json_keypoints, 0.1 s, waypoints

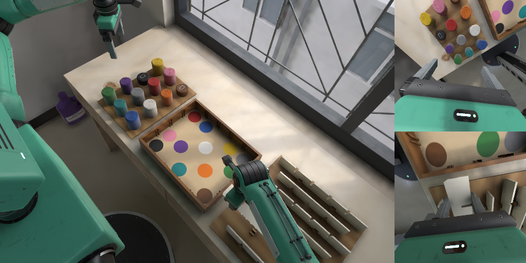R 486 -245 90, 0 0 -100, 100 0 0, 49. L 504 379 325, 0 -1 -100, -71 -71 1, 110. Base. Camera 191 -337 935, 38 38 -85, 73 -68 2
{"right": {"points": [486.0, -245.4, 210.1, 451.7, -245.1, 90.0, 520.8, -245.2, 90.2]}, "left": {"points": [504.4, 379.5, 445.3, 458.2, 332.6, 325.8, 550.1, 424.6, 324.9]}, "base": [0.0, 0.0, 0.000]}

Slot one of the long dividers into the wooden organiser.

{"right": {"points": [484.8, -245.6, 215.3, 456.2, -245.5, 95.1, 515.4, -244.1, 95.6]}, "left": {"points": [503.7, 378.9, 446.1, 458.3, 331.8, 326.3, 549.3, 424.7, 325.9]}}
